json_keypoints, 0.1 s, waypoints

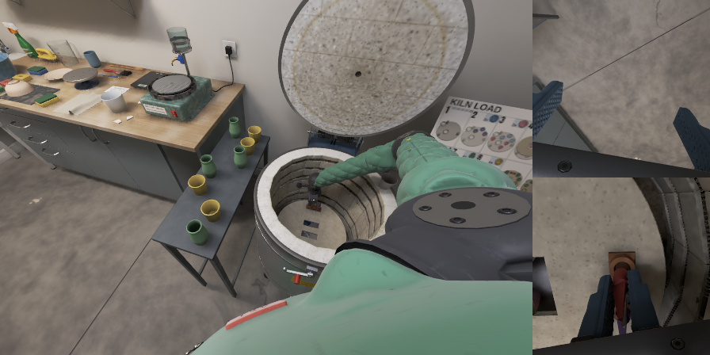R 585 -614 209, 0 0 -100, 82 -58 0, 15. L 592 693 1052, 0 0 -100, 0 100 0, 110. Base. Head -30 50. Camera 127 -37 1267, 55 -32 -77, -50 -87 0
{"right": {"points": [584.4, -613.4, 329.2, 570.4, -604.0, 209.2, 598.8, -624.0, 209.3]}, "left": {"points": [592.4, 692.8, 1172.3, 592.1, 757.7, 1052.3, 592.2, 627.7, 1052.4]}, "base": [0.0, 0.0, 0.000], "head": [-0.524, 0.873]}

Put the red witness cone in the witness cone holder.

{"right": {"points": [584.4, -613.5, 327.2, 571.9, -605.0, 207.2, 597.3, -622.9, 207.3]}, "left": {"points": [592.3, 692.3, 1172.3, 592.1, 757.4, 1052.4, 592.2, 627.4, 1052.3]}, "base": [0.1, 0.0, 0.001], "head": [-0.513, 0.871]}
